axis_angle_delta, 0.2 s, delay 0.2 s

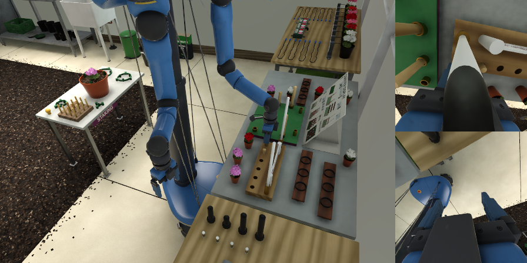R 266 -451 221, 0 0 -100, 0 -100 0, 94. L 405 158 80, 0 0 -100, 25 -97 0, 38. Base. Camera 837 -858 1097, -51 55 -66, 78 62 -8

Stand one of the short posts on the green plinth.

right position: 0.0 0.0 0.0
left position: 0.1 -0.1 -2.9; gripper: 0.0
base: 0.0 0.0 0.0
